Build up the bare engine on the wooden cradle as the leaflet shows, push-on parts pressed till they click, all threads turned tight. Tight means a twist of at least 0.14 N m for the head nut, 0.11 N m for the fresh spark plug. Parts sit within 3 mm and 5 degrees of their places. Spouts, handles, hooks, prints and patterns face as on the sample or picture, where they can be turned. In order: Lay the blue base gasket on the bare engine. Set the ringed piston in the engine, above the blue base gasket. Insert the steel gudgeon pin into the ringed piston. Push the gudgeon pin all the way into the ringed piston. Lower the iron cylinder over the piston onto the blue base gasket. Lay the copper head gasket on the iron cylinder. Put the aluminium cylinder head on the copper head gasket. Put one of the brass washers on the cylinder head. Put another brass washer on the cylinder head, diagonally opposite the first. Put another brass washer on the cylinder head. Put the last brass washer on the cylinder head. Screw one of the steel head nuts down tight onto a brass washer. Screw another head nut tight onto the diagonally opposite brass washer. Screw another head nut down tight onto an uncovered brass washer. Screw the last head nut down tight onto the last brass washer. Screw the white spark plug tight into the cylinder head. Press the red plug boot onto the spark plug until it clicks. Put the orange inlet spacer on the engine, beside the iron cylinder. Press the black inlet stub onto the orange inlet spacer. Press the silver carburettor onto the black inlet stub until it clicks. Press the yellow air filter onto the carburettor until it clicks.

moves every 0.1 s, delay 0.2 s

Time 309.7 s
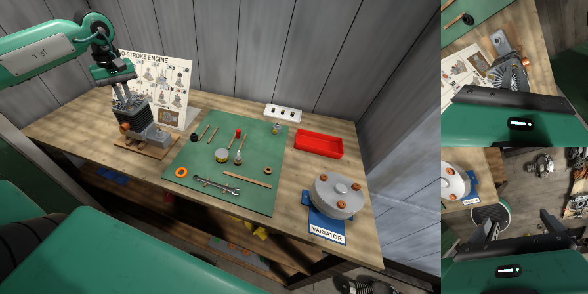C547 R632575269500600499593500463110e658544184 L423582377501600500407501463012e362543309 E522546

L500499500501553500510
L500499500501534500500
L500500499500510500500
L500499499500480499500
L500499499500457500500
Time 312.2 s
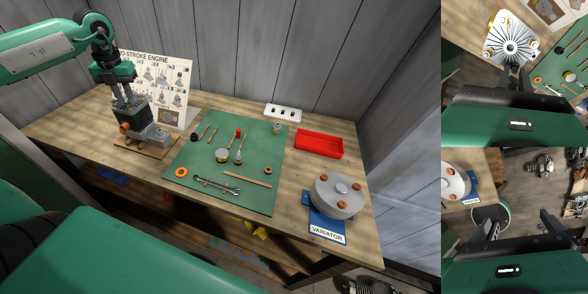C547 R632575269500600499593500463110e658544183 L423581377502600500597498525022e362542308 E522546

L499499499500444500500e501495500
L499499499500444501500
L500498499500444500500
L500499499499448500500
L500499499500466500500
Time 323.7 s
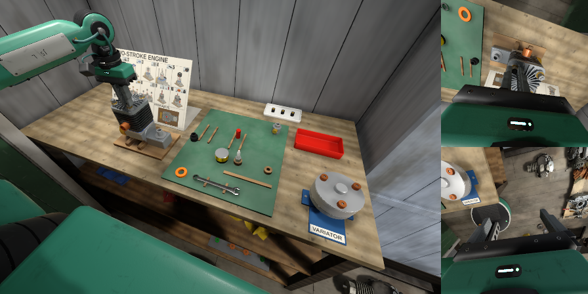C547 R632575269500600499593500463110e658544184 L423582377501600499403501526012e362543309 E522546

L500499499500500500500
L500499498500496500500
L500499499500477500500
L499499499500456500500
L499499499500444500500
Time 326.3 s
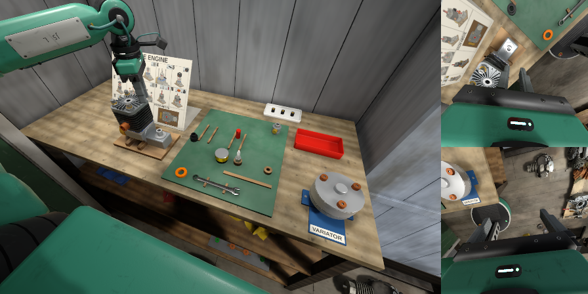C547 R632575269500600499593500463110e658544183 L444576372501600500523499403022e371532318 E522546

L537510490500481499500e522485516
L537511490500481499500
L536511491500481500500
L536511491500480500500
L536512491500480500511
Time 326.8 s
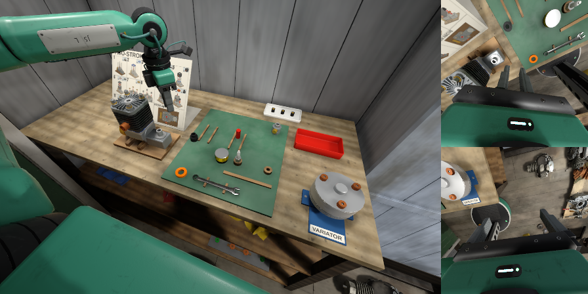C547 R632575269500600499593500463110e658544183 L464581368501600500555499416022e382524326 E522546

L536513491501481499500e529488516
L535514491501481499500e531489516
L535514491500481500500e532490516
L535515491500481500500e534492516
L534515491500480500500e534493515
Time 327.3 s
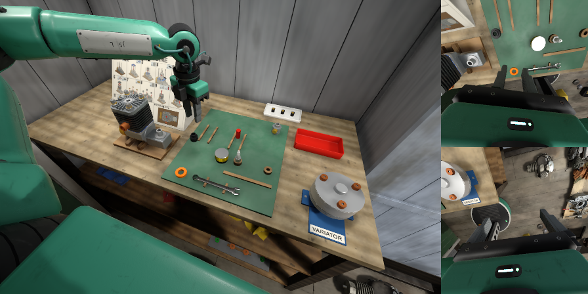C547 R632575269500600499593500463110e658544183 L483588364501600500580499440033e397519335 E522546

L534515491500480499500e534495514
L534517491500481499500e536498514
L533518492500481499500e537497512
L532519492500481500500e537499512
L531520492500481500500e537501511
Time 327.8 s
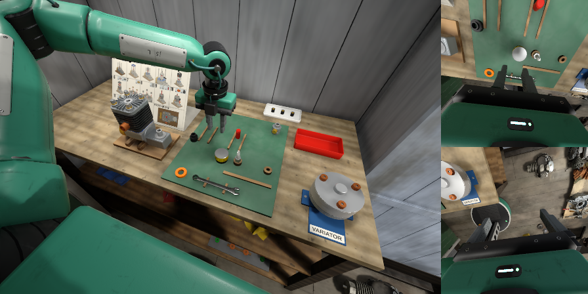C547 R632576269500600499593500463110e657544183 L501597359501600500596499471033e416516342 E522546

L528522493500481500500
L524522494500483499500
L516519496500487499500
L508515497500491499500
L502508499500495500500
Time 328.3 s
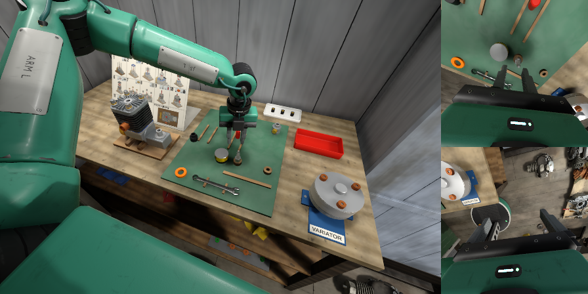C547 R632576269500600499593500463110e657544183 L516608356501600499600499504033e432518346 E522546

L499503499
hold
hold
hold
hold
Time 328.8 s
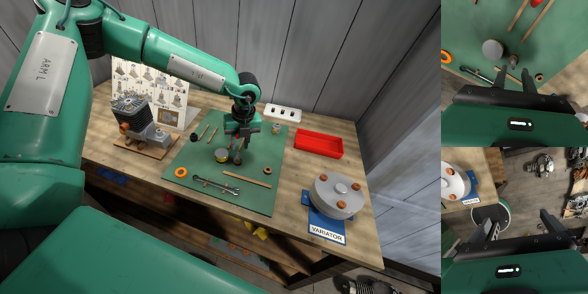C547 R632576269500600499593500463110e657544183 L518612356501600499599500510033e433518347 E522546

L498499500
hold
L498499500
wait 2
L499501498501497499500
L498503497501495499500
L498504496500493500500
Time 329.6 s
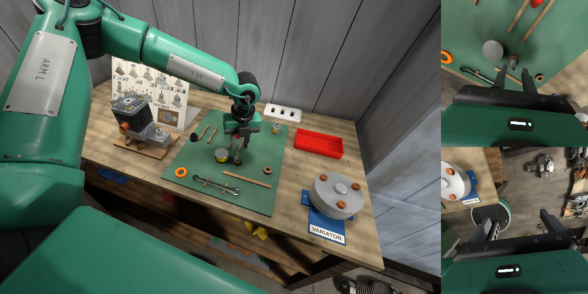C547 R632576269500600499593500463110e657544183 L518612356501600499599499510033e433518347 E522546

L498507497500493500500
L499515498500495500500
L499523499
L499525500e505518507
L499524500e501523508
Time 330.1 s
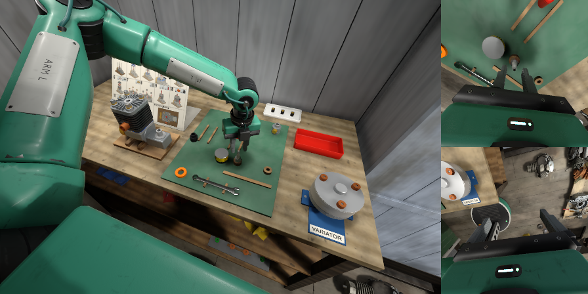C547 R632576269500600499593500463110e657544183 L517617355501600500598499520033e435521348 E522546

L499519500e500521507
L499514499
L499506499
L499502499
hold
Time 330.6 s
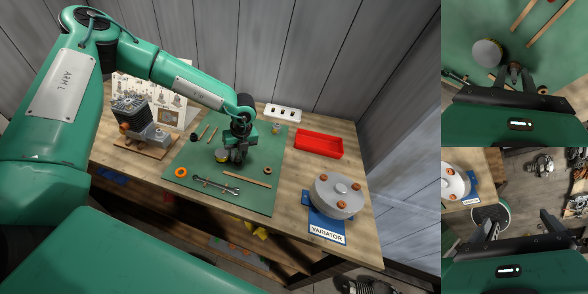C547 R632575269500600499593500463110e657544183 L518627355501600500598499520033e435528350 E522546

L498499500500500500467
hold
hold
hold
hold
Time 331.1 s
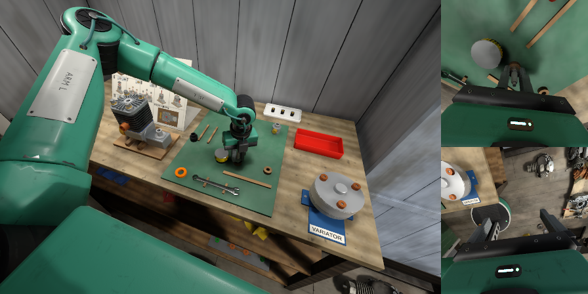C547 R632576269500600499593500463110e657544183 L517627355501600500598499520020e435528351 E522546

hold
L499494499
L499488499
L499482499
L497477499500499500500
L488470503500495500500
L476465507500490500500
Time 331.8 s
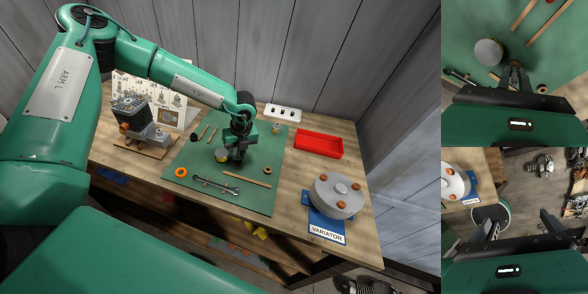C547 R632576269500600499593500463110e657544183 L517624355501600500598499520020e434526350 E522546

L465464511500487499500
L457466512500486500500
L453469514500485500500e456489482
L453471514500485500500e456494481
L453473514500485500500e454508483
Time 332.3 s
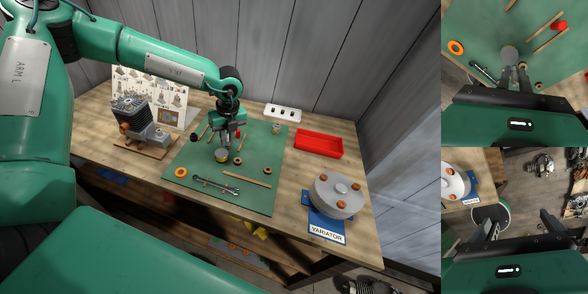C547 R632575269500600499593500463110e657544183 L502605360502600500592498539020e413518342 E522546

L451475515500485501500e455513483
L450476516500485501500e459509480
L450477515500486500500e463505478
L450478515500486500500e465514480
L450478515500485501500e467519482
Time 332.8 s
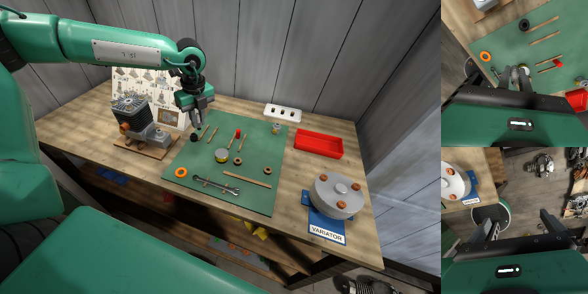C547 R632575269500600499593500463110e658544183 L477592367502600501578498562020e390522331 E522546

L449480516500485501500e471516481
L449480516500485500500
L449481516500485500500
L449482516500485501500
L449484516500486501500
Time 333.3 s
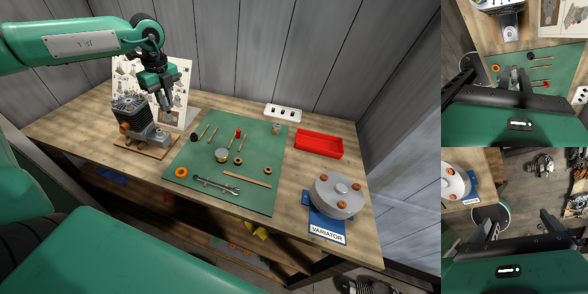C547 R632575269500600499593500463110e658544183 L451582376502600501559498581020e374530320 E522546

L449486516500486501500
L450491516500486500500e488508488
L454495515500487500500e490506489
L466503511500490501500
L479509506500493501500
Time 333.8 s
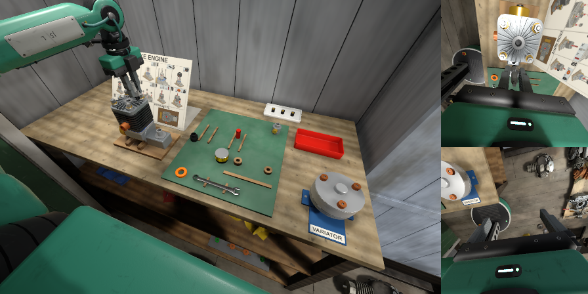C547 R632575269500600499593500463110e658544183 L425576384502600500536499593020e366536312 E522546

L490508502500496501500
hold
L501499499501500500500
L501498499
hold
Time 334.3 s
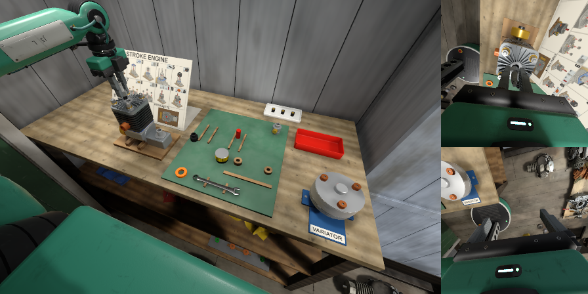C547 R632575269500600499593500463110e658544183 L417578387501600500528500596020e365538311 E522546

L501500500
L503502502
L503503502
L502504501
L501505500
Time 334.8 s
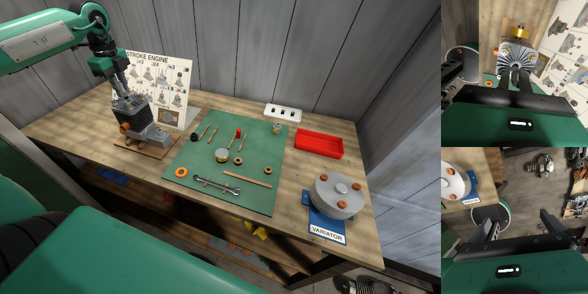C547 R632575269500600499593500463110e658544183 L418579388501600501528499596020e365538312 E522546

L500505499
L500505499
L500505499
L500506499
L500506499
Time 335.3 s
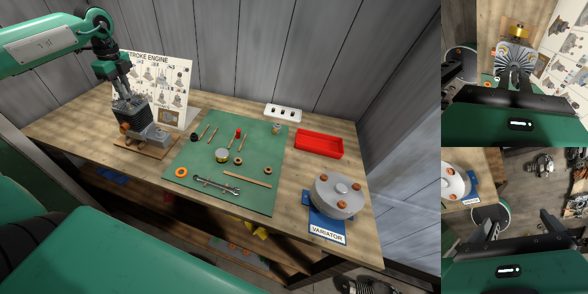C547 R632575269500600499593500463110e658544183 L418581388501600501528499596020e365538312 E522546

hold
hold
L501499499
hold
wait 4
L501499500500522499500
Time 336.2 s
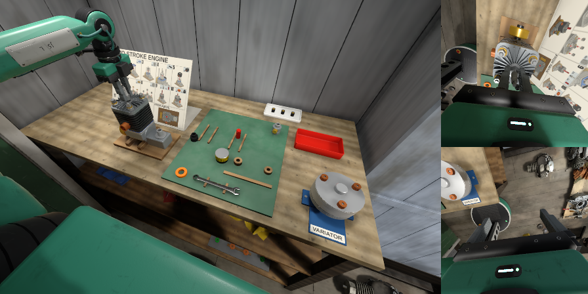C547 R632575269500600499593500463110e658544183 L418583388501600500528499596020e365539312 E522546

L501499500500544500500
L501499500501555500500
L502499500501556500500e501499501
L502499500501556500500
L502499500501556499500
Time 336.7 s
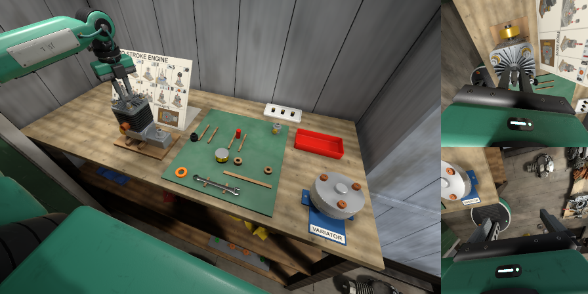C547 R632575269500600499593500463110e658544183 L418583388501600500577499564019e365540312 E522546

L502499499501556500500
L502499499501555500500e501498501
L502499499501555499500
L502499499501556499500
L502499499500556500500
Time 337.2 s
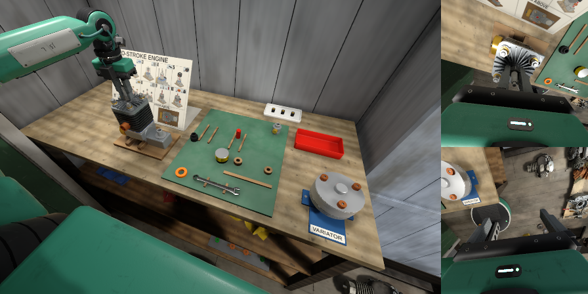C547 R632575269500600499593500463110e658544183 L419583388501600500592499462019e365540312 E522546

L502499499500555500500e501499501
L501499498501555499500
L501499498501556499500
L501499498500556500500
L501499498500555500500e501498501
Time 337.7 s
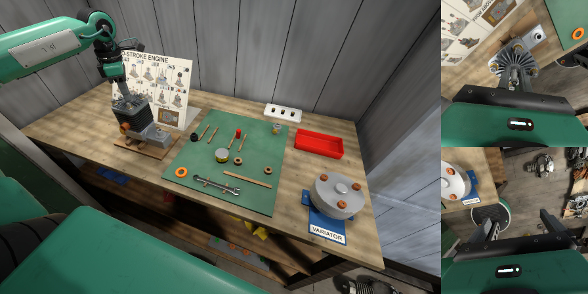C547 R632575269500600499593500463110e658544183 L419583388501600500529500404019e365540312 E522546

L501499499500555499500
L501499499501555500500
L500499499501555500500
L500499499500555499500e501499501
L500499499501555499500
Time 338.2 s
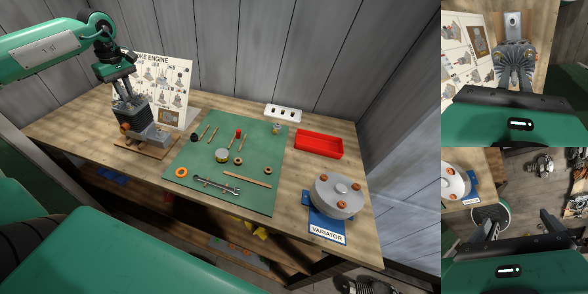C547 R632576269500600499593500463110e658544183 L419583388501600500436501424019e365541313 E522546

L500499499501556500500
L500499499501556500500
L500500499501552499514e500500500
L500500500501533500500
hold
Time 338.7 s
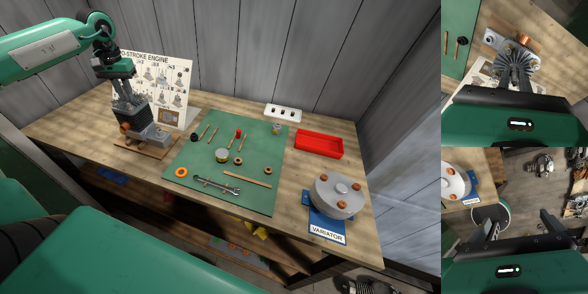C547 R632575269500600499593500463110e658544183 L418583387501600500401501512019e365542312 E522546

L500499499500502500500
L500499499500496499500
L500499499500477499500
L500499500500457500500
L500499500500446500500
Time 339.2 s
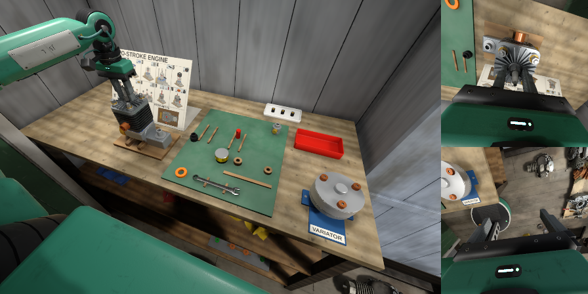C547 R632575269500600499593500463110e658544183 L419583388502600501402502519033e365542312 E522546

L500499499500444500500e501495500
L500499499500444500500
L500498499500444500500
L500499499499444499500
L499499499499444499500
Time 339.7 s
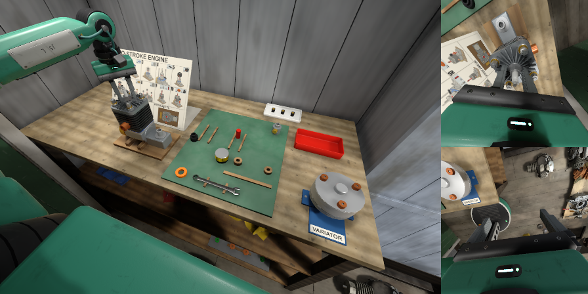C547 R632575269500600499593500463110e658544183 L419583388501600501430501429033e365541312 E522546

L499499499500444500500e501498501
L500499499500444500500
L500499499500444500500
L500499498500444500500e500497499
L500499499500444500500
